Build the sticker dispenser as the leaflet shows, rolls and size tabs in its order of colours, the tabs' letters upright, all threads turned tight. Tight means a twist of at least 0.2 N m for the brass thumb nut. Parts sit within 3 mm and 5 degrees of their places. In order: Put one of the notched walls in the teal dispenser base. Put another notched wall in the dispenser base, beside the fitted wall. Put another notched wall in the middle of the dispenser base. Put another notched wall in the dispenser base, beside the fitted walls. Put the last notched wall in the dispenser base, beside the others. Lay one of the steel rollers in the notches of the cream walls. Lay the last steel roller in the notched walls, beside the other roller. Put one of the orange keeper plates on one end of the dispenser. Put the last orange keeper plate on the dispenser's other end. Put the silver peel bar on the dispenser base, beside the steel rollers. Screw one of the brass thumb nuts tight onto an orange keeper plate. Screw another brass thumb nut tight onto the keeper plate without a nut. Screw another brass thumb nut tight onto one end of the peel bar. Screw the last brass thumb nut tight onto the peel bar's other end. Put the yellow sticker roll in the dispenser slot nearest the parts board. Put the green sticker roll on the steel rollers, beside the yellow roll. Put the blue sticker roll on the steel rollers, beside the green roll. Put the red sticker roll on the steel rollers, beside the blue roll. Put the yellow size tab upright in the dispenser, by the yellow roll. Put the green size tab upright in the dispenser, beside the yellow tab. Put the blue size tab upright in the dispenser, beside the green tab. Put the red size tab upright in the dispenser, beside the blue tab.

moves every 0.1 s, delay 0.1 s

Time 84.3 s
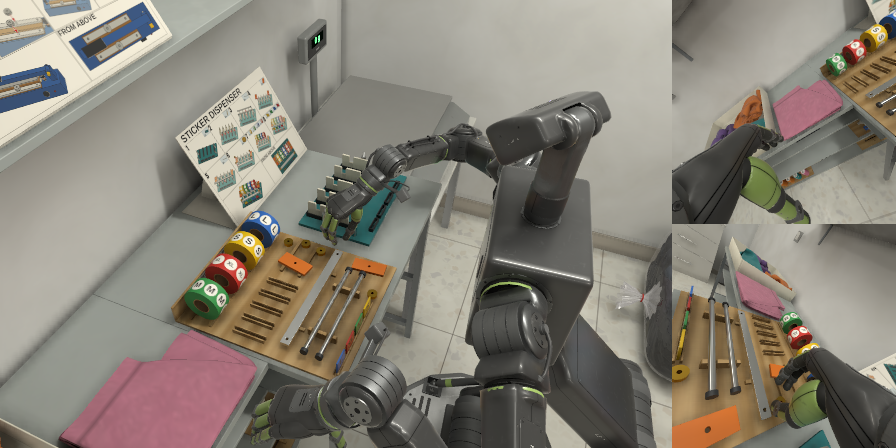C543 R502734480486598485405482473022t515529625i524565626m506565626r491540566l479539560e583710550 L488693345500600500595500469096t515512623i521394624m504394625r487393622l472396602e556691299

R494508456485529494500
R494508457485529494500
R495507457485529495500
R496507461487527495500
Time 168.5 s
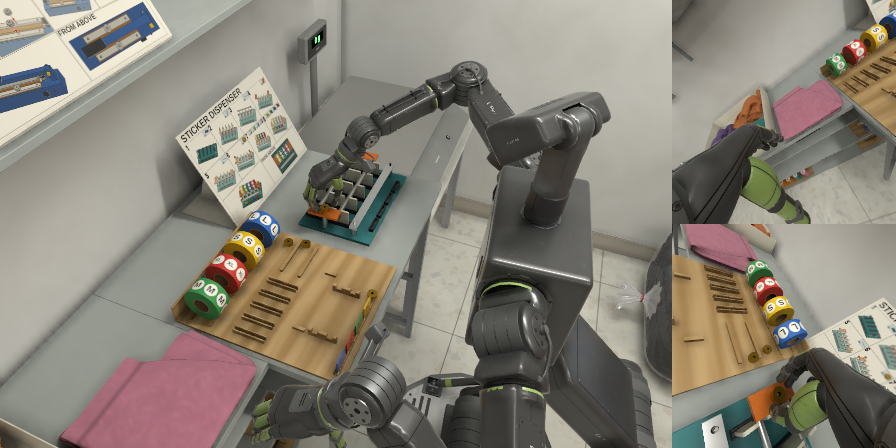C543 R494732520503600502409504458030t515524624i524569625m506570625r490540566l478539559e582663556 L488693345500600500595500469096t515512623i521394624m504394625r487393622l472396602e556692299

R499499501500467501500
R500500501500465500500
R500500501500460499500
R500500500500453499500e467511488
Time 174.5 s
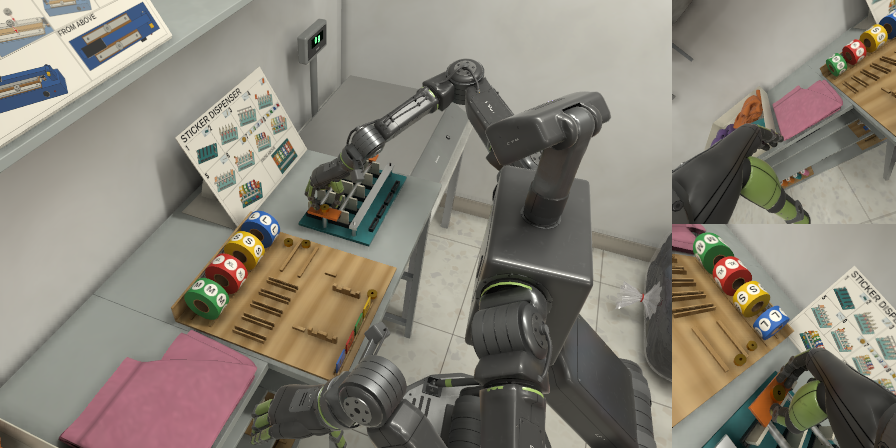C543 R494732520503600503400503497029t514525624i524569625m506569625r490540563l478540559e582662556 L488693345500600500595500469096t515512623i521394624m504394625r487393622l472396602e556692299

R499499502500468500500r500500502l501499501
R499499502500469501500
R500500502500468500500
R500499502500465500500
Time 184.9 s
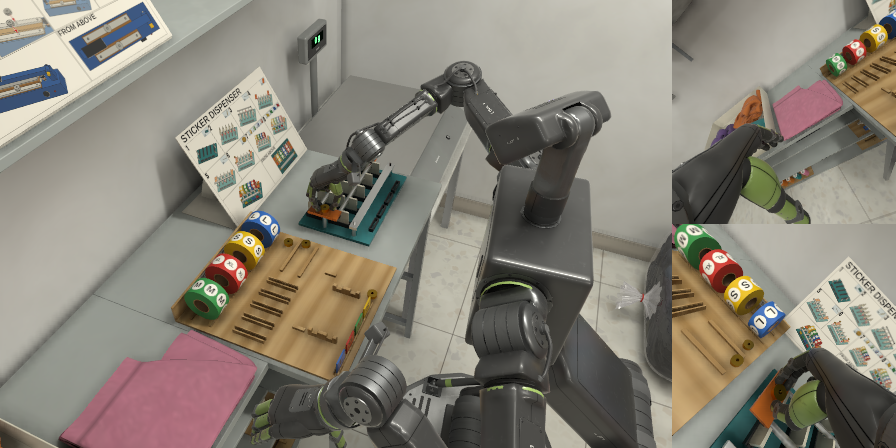C543 R494734520501600502401501515021t515530624i524566625m506565625r490540566l479539559e579663555 L488693345500600500595500469096t515512623i521394624m504394625r487393622l472396602e556692299

Rt500503500
R501499500500500500500t500500499i499498500m500499500
Rt500504498i499496499m500496499r500500498l500500499
R500500500500501500500t500505498i499495499r500500497l500500497
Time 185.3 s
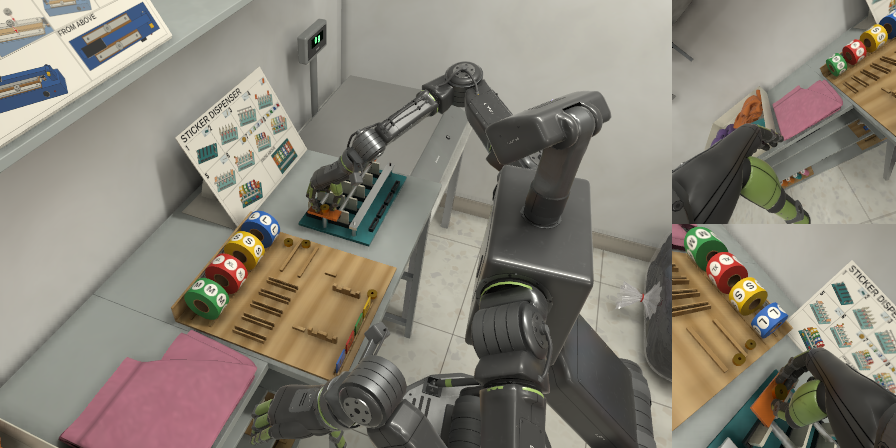C543 R494734520501600502401501515020t515531624i524566626m506565626r490540566l479539559e580663555 L488693345500600500595500469096t515512623i521394624m504394625r487393622l472396602e556692299

R501500501500506500500t501511497i499493498m500493497
R501500501500513499500t502519494i499490497m499490496r500500497e493495497
R501500501500521499500t503523491i498488496m499488495r500500497l501501498
R501500500500526500500t504523491i498488496l501501498
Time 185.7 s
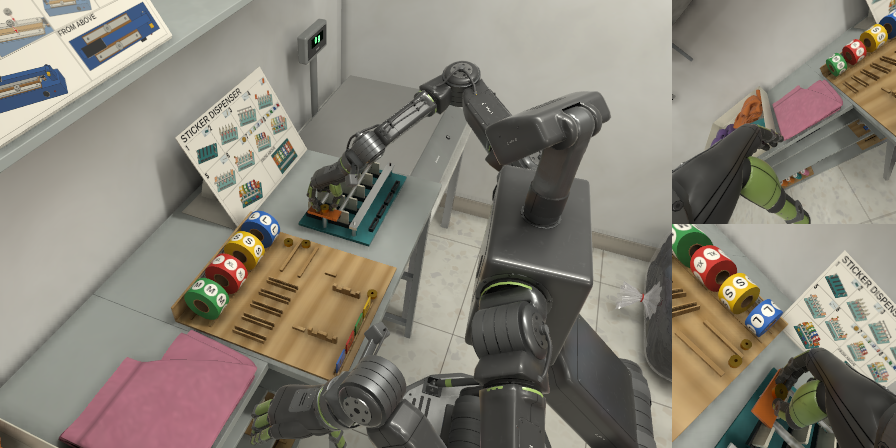C543 R494734520502600502408501539016t512533623i524564625m506564625r490540562l479540555e576662554 L488693345500600500595500469096t515512623i521394624m504394625r487393622l472396602e556692299

R501500501500528500500t506526489i498486495m499486494r500500497l501501498
R501500501500528500500t509529488i498485495m499483493l500500498
R501500501500524500500t511531486i497483494m500483492r500501497l500500498e480497490
R501500501500517500500m500486494l500500498
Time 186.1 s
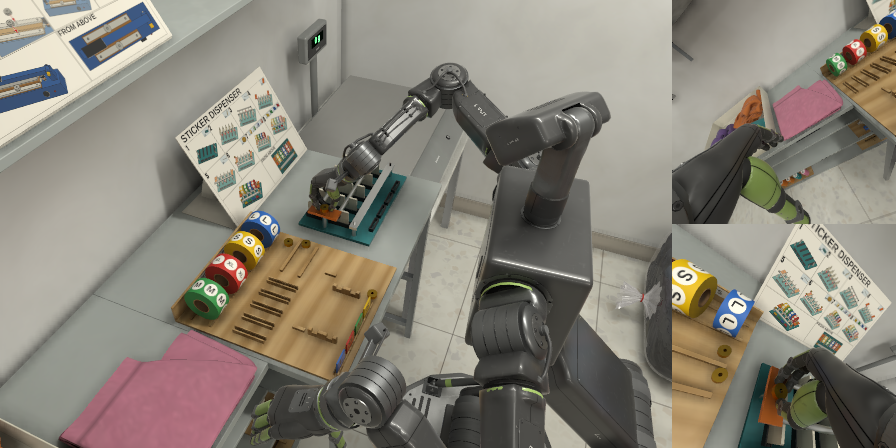C543 R494734520501600502428500570013t509535623i526563625m506561624r490540559l479540553e568661550 L488693345500600500595500469096t515512623i521394624m504394625r487393622l472396602e556692299

R501500501500509500500t513530486r500501498l500501498
Rr500501498
hold
Rt513531485i495482493r499501499l500501499
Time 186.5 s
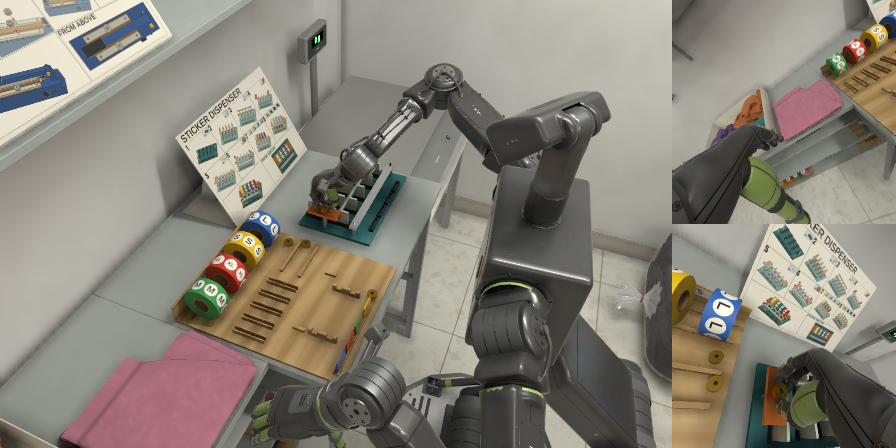C543 R494734520501600502431499573013t512534623i525563625m505562625r490542556l478542551e566661549 L488693345500600500595500469096t515512623i521394624m504394625r487393622l472396602e556692299

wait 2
R502500502500505500500t512531485m501485493r500501499
R502501503500509500500
R502501503500513500500
R502500502500516500500e487497491
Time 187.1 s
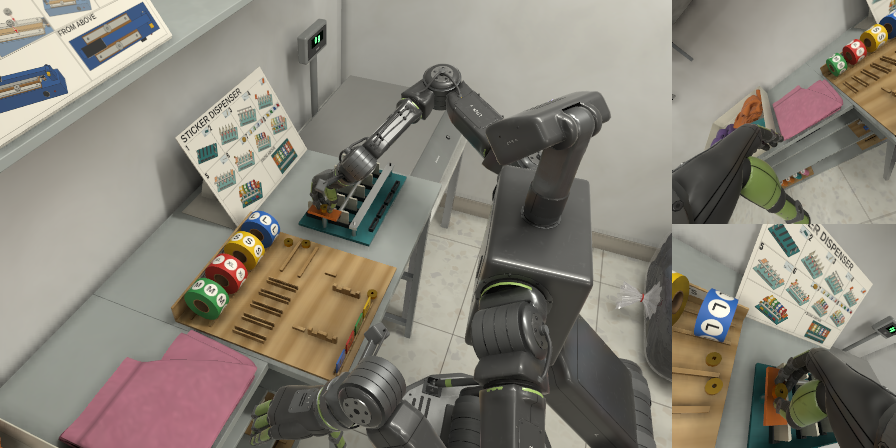C543 R494734520501600502438499578014t513534623i525564625m506562625r490543556l478542551e563661548 L488693344500600500595500469096t515512623i521394624m504394625r487393622l472396602e556692299

R501500501499514500500
R499500500499510500500m499488494
R499500499500506500500i497479492m499494496
hold
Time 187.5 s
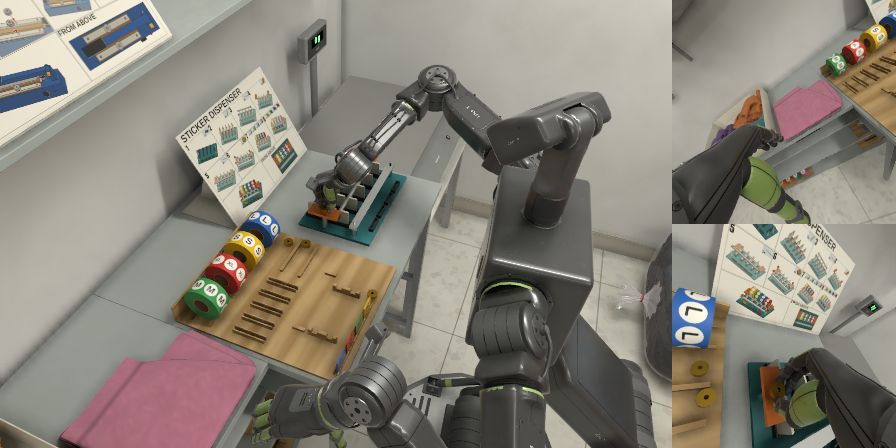C543 R495734520501600502453499588011t514535623i524565625m506556623r490543556l478542551e560661545 L488693345500600500595500469096t515512623i521394624m504394625r487393622l472396602e556692299

hold
R498500500500504500500m500496499
R498500500499508500500
R498501500499512500500
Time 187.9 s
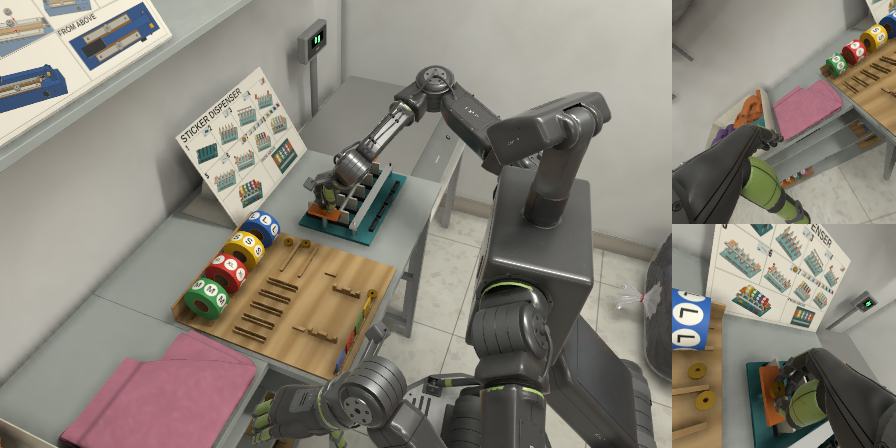C543 R495734520501600502460499592010t514535623i525565625m505555622r490543556l478542551e559661544 L488693345500600500595500469096t515512623i521394624m504394625r487393622l472396602e556692299

R498501500500515500500t511530485i495478491
R498501500500513500500
R498501500499510500500
Rt515530485
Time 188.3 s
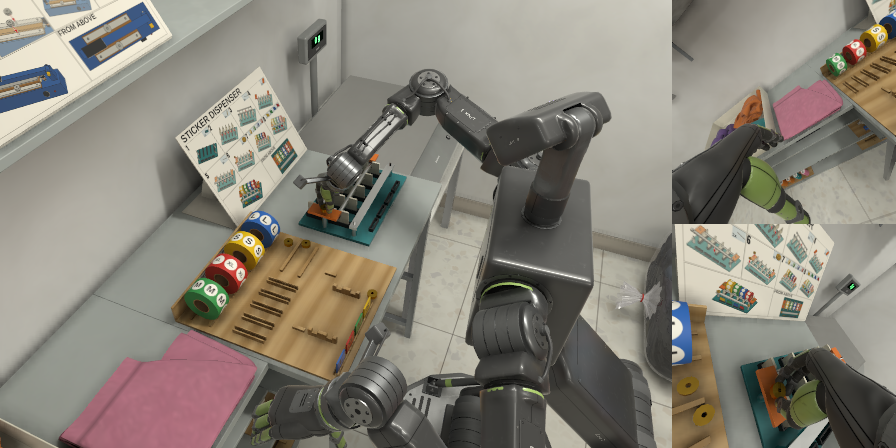C543 R495734520501600502478498597010t511536622i523565625m505556623r490543556l478542551e555662542 L488693344500600500595500469096t515512623i521394624m504394625r487393622l472396602e556692299

hold
R497500500
Rm501500500
hold
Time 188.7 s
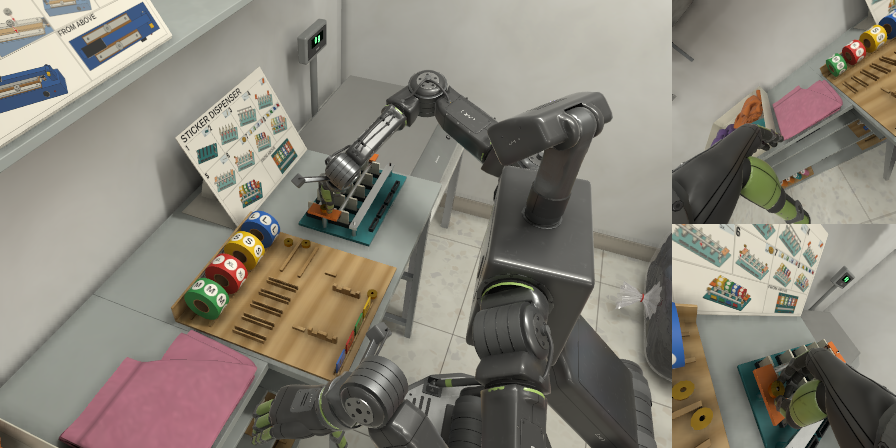C543 R496734520502600502479498598007t514537622i521565625m506552621r490543556l478542551e555662542 L488693345500600500595500469096t515512623i521394624m504394625r487393622l472396602e556692299

Ri499477491m500502501
R496500500500500501500t509522491i499482494
Rt503508497i500494498m499500500
R495500500t500499500i499501500m500500499
Rt500497500i499503500m500503500
